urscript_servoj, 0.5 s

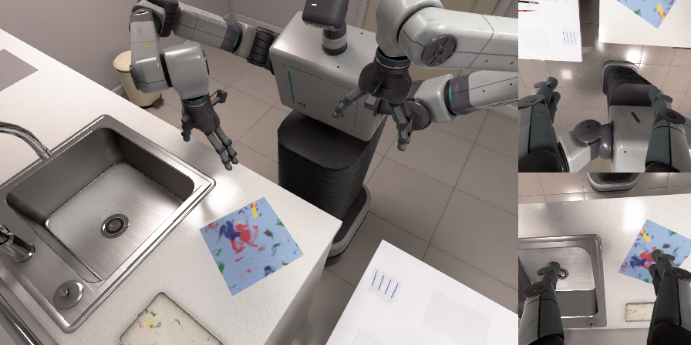R joints 143 34 -105 89 -60 97 143, 537 -103 174, 0 0 -100, 0 100 0, 126, tips 0 -75 146, 12 74 147, -12 74 147. L joints 14 131 42 112 -36 102 -45, 356 214 278, 0 0 -100, 0 -100 0, 126, tips 0 75 145, 12 -74 147, -12 -74 147. Torso joints 138. Camera 870 324 760, -47 -38 -80, -59 81 -4
servoj([2.4993, 0.5876, -1.8380, 1.5601, -1.0407, 1.6898, 2.5012]) # right
rq_move(0) # right
set_thumb([0.000, -0.075, 0.146]) # right
set_index([0.012, 0.074, 0.147]) # right
set_middle([-0.012, 0.074, 0.147]) # right
servoj([0.2498, 2.2879, 0.7363, 1.9565, -0.6301, 1.7744, -0.7857]) # left
rq_move(0) # left
set_thumb([0.000, 0.075, 0.145]) # left
set_index([0.012, -0.074, 0.147]) # left
set_middle([-0.012, -0.074, 0.147]) # left
set_torso([0.138])

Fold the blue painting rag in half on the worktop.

servoj([0.2674, 2.2550, 0.7172, 1.9514, -0.6424, 1.7775, -0.7649]) # left
